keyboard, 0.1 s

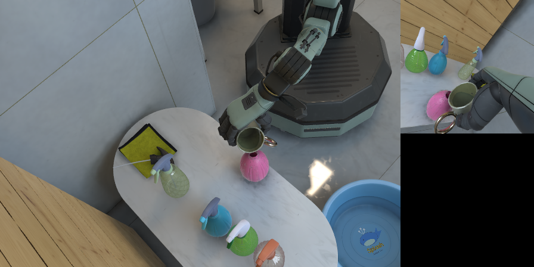R -20 1024 515, -1 100 -4, -97 -2 -25, 70, tips 19 13 148, 27 101 150, 5 102 150, -16 97 145. Camera 1607, -13 88 46, 99 15 0

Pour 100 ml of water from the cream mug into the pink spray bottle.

> r2 w3 k1 x15
